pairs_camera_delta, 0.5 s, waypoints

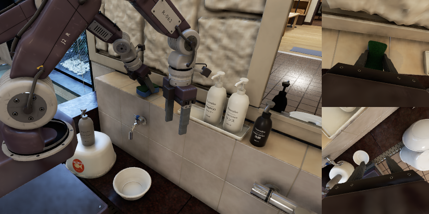R 47 54 692, -5 87 49, 49 45 -75, 70. L -60 -91 1010, 33 57 75, 70 38 -60, 47. Camera 851, 4 -87 -50

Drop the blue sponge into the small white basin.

R: position x=+0 y=+0 z=+0 | L: position x=-13 y=-21 z=-5 rotation rx=-0.7 ry=+9.9 rz=+6.3 grip=-2
